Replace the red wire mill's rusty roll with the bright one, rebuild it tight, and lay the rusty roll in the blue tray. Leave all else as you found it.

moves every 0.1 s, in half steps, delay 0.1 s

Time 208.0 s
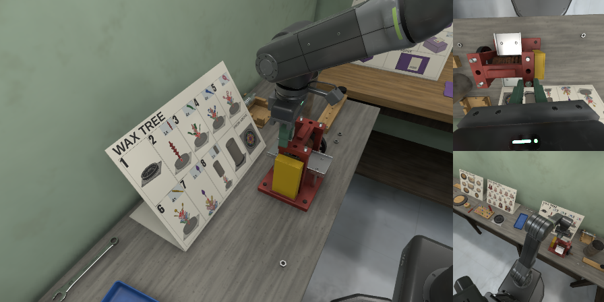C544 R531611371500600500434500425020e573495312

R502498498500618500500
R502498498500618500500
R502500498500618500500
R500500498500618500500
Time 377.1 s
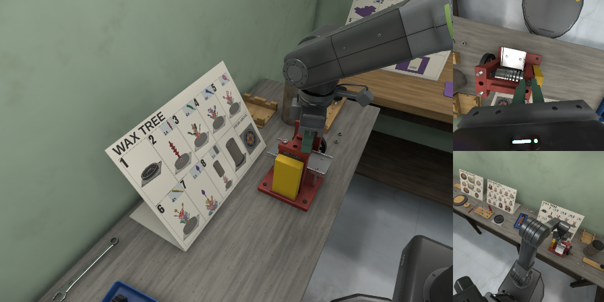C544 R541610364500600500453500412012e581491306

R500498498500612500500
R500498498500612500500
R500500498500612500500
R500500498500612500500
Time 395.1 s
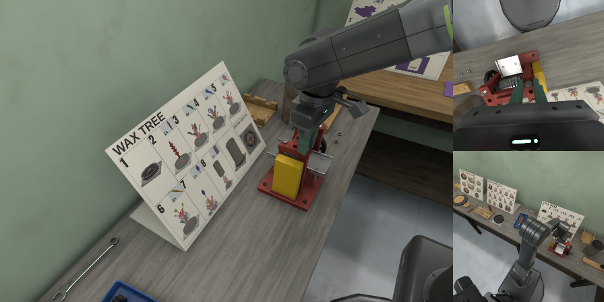C544 R541611364500600500442500418020e581491306

R502500498500382500500
R502500500500382500500
R502498500500384500500
R500498498500382500500
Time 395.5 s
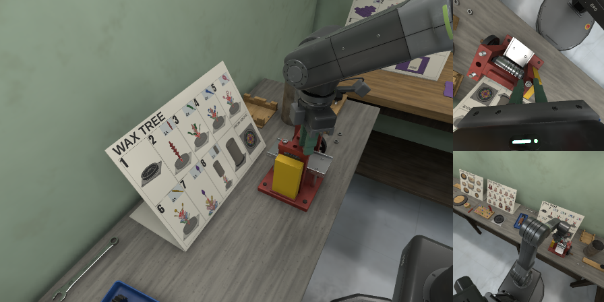C544 R541611364500600500535500406020e581491307

R500500498500382500500
R500500498500382500500
R500500500500382500500
R502498500500382502500
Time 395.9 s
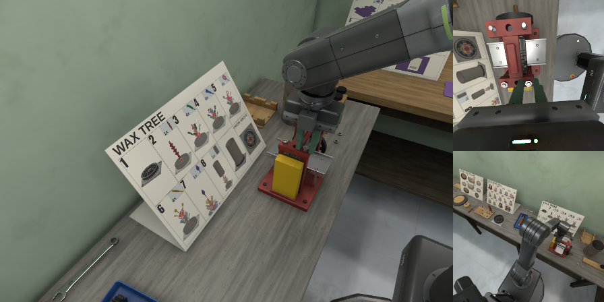C544 R541611364501600500595499468020e580491307

R502498498500410502500
R502498498500456500500
hold
R500500500
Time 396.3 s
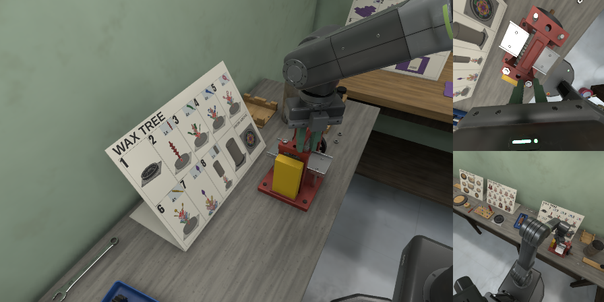C544 R541611364500600500600500509020e581491307

hold
R500500498502500500486
hold
hold
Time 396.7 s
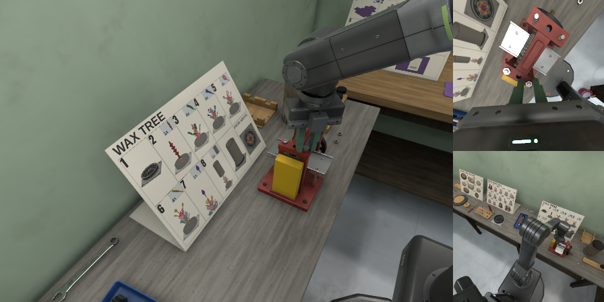C544 R541611364501600500600499508012e581491306

hold
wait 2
R500498500500526502500
R500498500500572502500
R500498500500606500500
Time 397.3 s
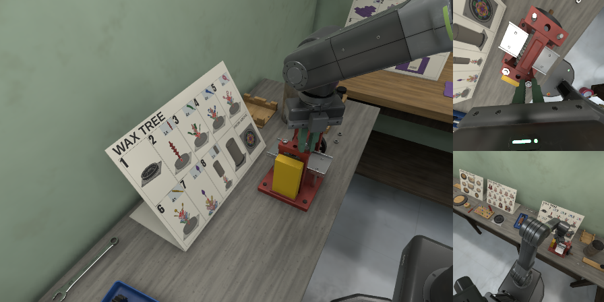C544 R541611364500600500600500501012e581491306

R500498500500616500500
R500498498500618500500
R500498498500618500500
R500498498500618500500
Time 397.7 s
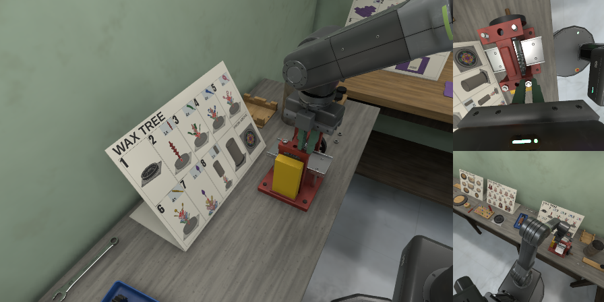C544 R541611364500600500561500421012e581491307

R500498498500616500500
R500498498500616500500
R500498498500618500500
R500498498500618500500
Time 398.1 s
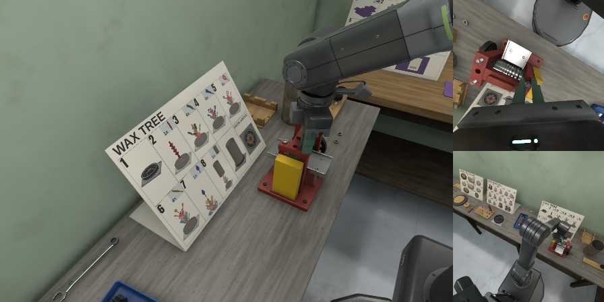C544 R541611364500600500479500402012e581491307

R500498498500618500500
R500498498500618500500
R500498498502618500500
R500498498500618500500
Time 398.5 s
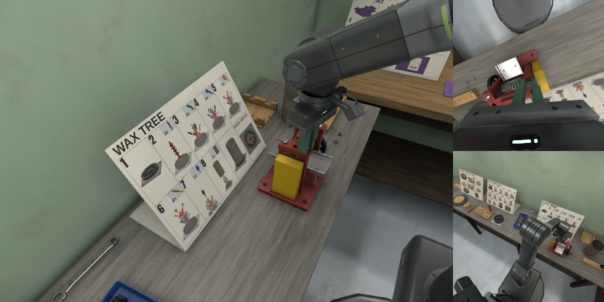C544 R541611364500600500411500454012e581491307

R500498498500618500500
R500498498500618500500
R500498498500618500500
R500498498500618500500
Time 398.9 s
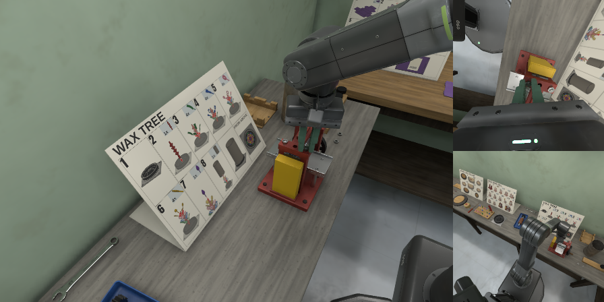C544 R541611364500600500408501538012e580491307

R500498498502616500500
R500498498502616500500
R500498498500618502500
R500498498500618502500
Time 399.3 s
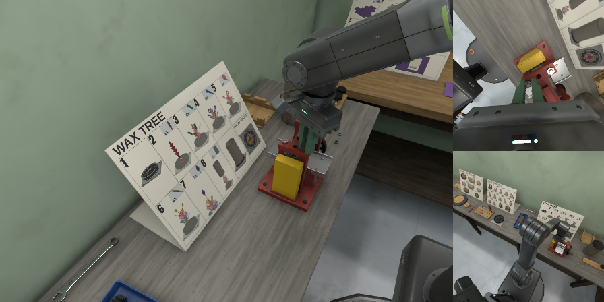C544 R541611364501600500459500591012e580491307

R500498498500618500500
R500498498500592500500
R500498498500546500500
hold
